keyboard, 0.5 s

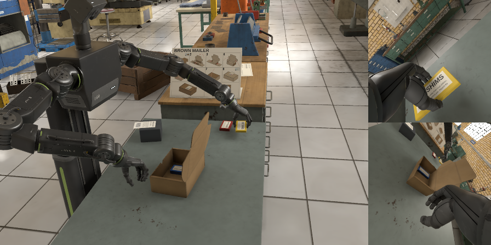R -218 727 1074, 13 99 -11, 61 0 79, 25, tips 12 20 105, 18 58 105, 3 58 105, -11 58 102, -23 60 92. L 247 847 1706, 0 100 1, -98 0 22, 50, tips 13 -6 104, 17 -68 105, 3 -68 105, -10 -67 102, -23 -64 91. Base. Camera 900, -3 43 90, 100 6 0

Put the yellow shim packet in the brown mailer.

R> x1 L> a81 r53 s26 e17 x15
